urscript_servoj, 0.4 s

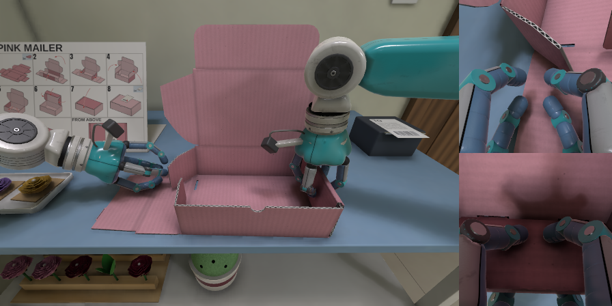R joints 59 35 -66 94 64 -94 111, 444 -167 37, 0 -14 -99, 72 -69 9, 12, tips 0 -18 119, 19 0 119, 0 7 119, -6 0 119. L joints 34 50 -53 92 -76 28 -125, 498 150 38, 35 -79 -51, -78 -54 31, 26, tips 0 20 123, 20 0 123, 0 -20 123, -20 0 123. Torso joints 453. Base. Head 0 32. Camera 166 0 287, 85 0 -53, 0 -100 0
servoj([1.0319, 0.6166, -1.1581, 1.6407, 1.1134, -1.6472, 1.9327]) # right
rq_move(232) # right
set_thumb([0.000, -0.018, 0.119]) # right
set_index([0.019, 0.000, 0.119]) # right
set_middle([0.000, 0.007, 0.119]) # right
set_ring([-0.006, 0.000, 0.119]) # right
servoj([0.5932, 0.8649, -0.9225, 1.5981, -1.3186, 0.4964, -2.1850]) # left
rq_move(202) # left
set_thumb([0.000, 0.020, 0.123]) # left
set_index([0.020, 0.000, 0.123]) # left
set_middle([0.000, -0.020, 0.123]) # left
set_ring([-0.020, 0.000, 0.123]) # left
set_torso([0.453])
set_base([0.000, 0.000, 0.0000])
set_head([-0.0009, 0.5571])

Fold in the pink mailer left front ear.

servoj([1.0306, 0.6104, -1.1636, 1.6306, 1.1102, -1.6461, 1.9316]) # right
rq_move(255) # right
set_thumb([0.000, -0.006, 0.112]) # right
set_index([-0.002, 0.001, 0.107]) # right
set_middle([0.000, -0.018, 0.097]) # right
set_ring([0.019, 0.001, 0.098]) # right
servoj([0.8774, 0.8707, -1.1775, 1.7969, -1.9820, 0.7105, -1.2958]) # left
rq_move(201) # left
set_base([0.000, 0.000, 0.0007])
